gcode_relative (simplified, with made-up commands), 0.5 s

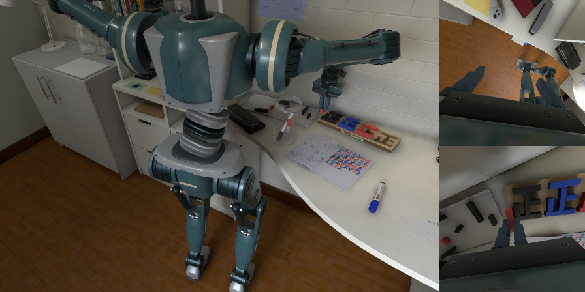R 471 -339 73, 0 0 -100, -32 -95 0, 10. L 313 337 355, 0 0 -100, 0 -100 0, 110. Base. Camera -684 -364 756, 71 33 -63, 38 -92 -5

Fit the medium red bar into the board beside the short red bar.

T1 G91 G1 X-34.9 Y-109.3 Z-4.3 A-0.1 B0.1 C-2.7 S0.4
